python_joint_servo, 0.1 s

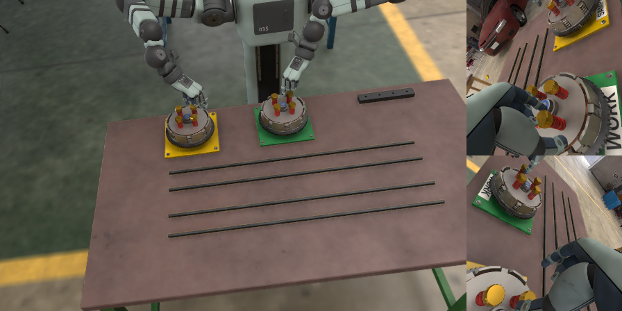R joints 160 67 27 110 49 -36 -101, 435 -305 157, -1 0 -100, 50 87 0, 35, tips 12 6 105, 12 72 106, 5 36 62, -9 34 55. L joints 120 32 79 134 56 9 -32, 383 16 124, 0 0 -100, -69 72 0, 24, tips 13 -18 104, 12 -71 106, 5 -36 62, -8 -34 55. Torso joints 662. Base. Camera 1397 -192 1052, -63 -1 -78, 9 99 -9
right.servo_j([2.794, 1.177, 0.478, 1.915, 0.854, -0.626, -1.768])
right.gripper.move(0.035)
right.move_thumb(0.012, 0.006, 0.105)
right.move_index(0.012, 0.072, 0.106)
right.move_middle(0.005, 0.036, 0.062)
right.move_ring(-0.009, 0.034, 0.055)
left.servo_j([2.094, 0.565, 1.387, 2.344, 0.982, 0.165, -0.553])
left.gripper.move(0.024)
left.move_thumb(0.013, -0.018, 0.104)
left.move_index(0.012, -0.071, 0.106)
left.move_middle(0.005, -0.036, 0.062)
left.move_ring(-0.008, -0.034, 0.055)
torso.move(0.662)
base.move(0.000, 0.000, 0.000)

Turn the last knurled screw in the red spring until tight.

right.servo_j([2.791, 1.172, 0.483, 1.920, 0.850, -0.623, -1.758])
right.gripper.move(0.036)
right.move_middle(0.005, 0.036, 0.061)
right.move_ring(-0.009, 0.034, 0.054)
left.servo_j([2.112, 0.652, 1.378, 2.422, 0.984, 0.155, -0.563])
left.gripper.move(0.016)
left.move_index(0.013, -0.056, 0.104)
left.move_ring(-0.009, -0.033, 0.055)
